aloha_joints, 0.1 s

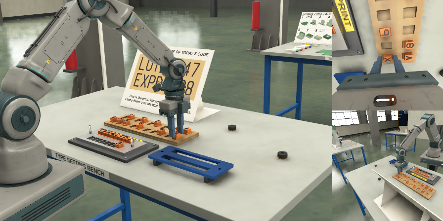R joints 10 42 -15 96 14 44 70, 571 -188 38, 0 0 -100, 98 -20 0, 33. Torso joints 540. Base. Camera -609 -857 535, 82 49 -29, 50 -86 -5
[0.166, 0.731, -0.259, 1.679, 0.245, 0.759, 1.230, 0.30, 0.540, 0.000, 0.000, 0.000]

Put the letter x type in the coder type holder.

[0.167, 0.736, -0.257, 1.681, 0.248, 0.751, 1.229, 0.30, 0.540, 0.000, 0.000, 0.000]
